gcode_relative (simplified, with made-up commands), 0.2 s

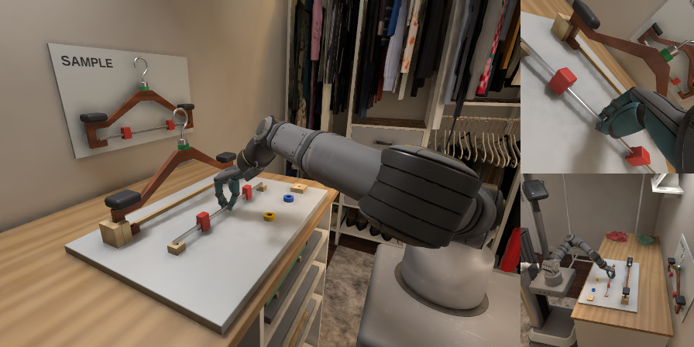R 512 51 883, 8 -1 -100, 100 0 8, 2, tips 13 31 104, 18 45 106, 3 46 106. Base. Camera 163 520 1166, 45 -83 -33, -88 -48 0

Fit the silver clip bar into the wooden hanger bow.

G91 G1 X0.0 Y0.0 Z0.0 A0.0 B0.0 C0.0 S0.0
M100 (middle) 0.9 0.1 -1.2
